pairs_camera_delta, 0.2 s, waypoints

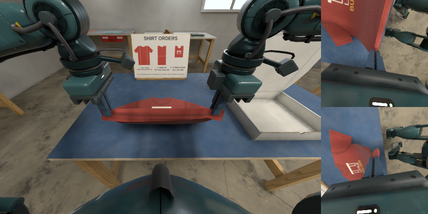R 159 7 311, 0 73 69, 1 69 -73, 4. L -153 11 310, 0 73 68, 1 68 -73, 4. Base. Head 0 42. Camera 427, 0 -74 -67

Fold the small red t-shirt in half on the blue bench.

R: position x=+0 y=-14 z=-25 rotation rx=+0.9 ry=+0.0 rz=+0.0 grip=-3 | L: position x=+0 y=-14 z=-25 rotation rx=+0.4 ry=+0.0 rz=+0.0 grip=-3 | base forward=+0 left=+0 turn_left=+0.0
